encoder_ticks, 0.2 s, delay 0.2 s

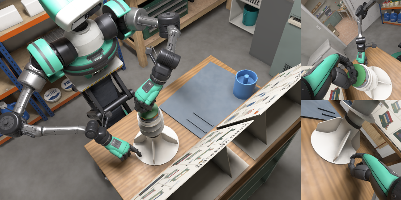R joints 61 62 -75 116 -131 48 -147, 475 -156 880, 3 2 -100, 87 49 3, 0, tips 33 78 94, 29 110 121, 5 41 64, -10 38 59, -22 38 55. L joints 105 18 -78 63 120 -84 -48, 520 -19 1172, 0 1 -100, 13 99 1, 22, tips 16 -27 124, 24 -65 126, 7 -64 125, -10 -43 56, -22 -42 51. Torso joints 286. Base. Camera 1040 -304 1964, -53 31 -79, 63 77 -12
2738,2758,1190,3372,559,2596,376,0,33,78,94,29,110,121,5,41,64,-10,38,59,-22,38,55,3244,2256,1161,2769,3411,1090,1500,22,16,-27,124,24,-65,126,7,-64,125,-10,-43,56,-22,-42,51,286,0,0,2048

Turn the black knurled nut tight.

2742,2746,1184,3362,568,2614,366,0,33,78,94,30,104,123,5,41,64,-10,38,58,-21,37,55,3253,2048,1195,2413,3428,812,1083,26,15,-26,124,24,-67,125,7,-67,125,-11,-43,55,-21,-41,51,286,0,0,2048
